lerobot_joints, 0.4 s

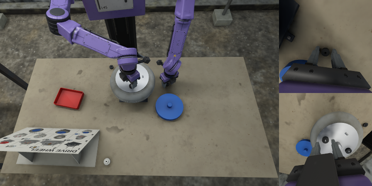R joints 101 2 77 62 -43 -102 148, 555 44 200, 0 0 -100, -85 -53 0, 40. L joints 122 13 8 99 -24 -31 52, 491 257 16, 0 0 -100, -38 93 0, 41. Torso joints 730. Base. Camera 968 67 957, -42 1 -91, 11 99 -3
{"right_j1.pos": 101.0, "right_j2.pos": 1.6, "right_j3.pos": 77.0, "right_j4.pos": 62.2, "right_j5.pos": -42.8, "right_j6.pos": -101.7, "right_j7.pos": 148.0, "right_grip.pos": 42, "left_j1.pos": 122.3, "left_j2.pos": 13.1, "left_j3.pos": 8.0, "left_j4.pos": 99.1, "left_j5.pos": -23.5, "left_j6.pos": -31.2, "left_j7.pos": 52.1, "left_grip.pos": 43, "t1.pos": 730.0, "forward.pos": 0.0, "left.pos": 0.0, "turn_left.pos": 0.0}

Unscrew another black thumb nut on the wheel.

{"right_j1.pos": 100.9, "right_j2.pos": 1.5, "right_j3.pos": 77.0, "right_j4.pos": 62.0, "right_j5.pos": -42.8, "right_j6.pos": -101.7, "right_j7.pos": 148.0, "right_grip.pos": 42, "left_j1.pos": 126.5, "left_j2.pos": 13.7, "left_j3.pos": 8.0, "left_j4.pos": 101.2, "left_j5.pos": -22.0, "left_j6.pos": -34.0, "left_j7.pos": 52.2, "left_grip.pos": 43, "t1.pos": 730.1, "forward.pos": 0.1, "left.pos": 0.0, "turn_left.pos": 0.0}
